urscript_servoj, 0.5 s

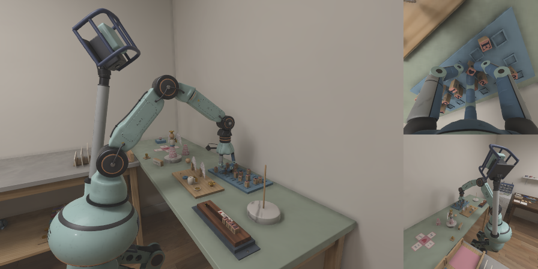R joints 4 22 93 1 53 -30, 501 -40 42, -1 -1 -100, 90 43 -1, 15, tips 0 -14 146, 14 7 147, -15 8 147. Torso joints 135. Base. Camera -83 -887 458, 46 86 -22, 88 -47 -2
servoj([0.0757, 0.3906, 1.6200, 0.0105, 0.9322, -0.5286])
rq_move(228)
set_thumb([0.000, -0.014, 0.146])
set_index([0.014, 0.007, 0.147])
set_middle([-0.015, 0.008, 0.147])
set_torso([0.135])
set_base([0.000, 0.000, 0.0000])

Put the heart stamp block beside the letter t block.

servoj([0.0791, 0.3527, 1.6227, 0.0132, 0.9520, -0.5330])
rq_move(255)
set_thumb([0.000, -0.011, 0.145])
set_index([0.008, 0.005, 0.144])
set_middle([-0.010, 0.006, 0.144])
